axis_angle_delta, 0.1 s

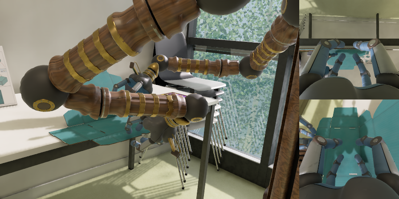R 662 -38 804, -1 79 -62, 71 -43 -56, 64, tips 0 -42 179, 42 0 179, 0 41 179, -42 0 179. L 480 44 751, 82 0 -57, -41 70 -58, 44, tips 0 32 179, 32 0 179, 0 -32 179, -31 0 179. Base. Camera -200 715 1128, 66 -71 -24, -72 -69 6

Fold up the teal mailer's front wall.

right position: 0.0 0.0 -0.2; gripper: 6.4; thumb: 0.0 0.0 0.0; index: 0.0 0.0 0.0; middle: 0.0 0.0 0.0; ring: 0.0 0.0 0.0
left position: 0.2 0.0 0.0; gripper: 4.4; thumb: 0.0 0.0 0.0; index: 0.0 0.0 0.0; middle: 0.0 0.0 0.0; ring: 0.0 0.0 0.0
base: 0.0 0.0 0.0
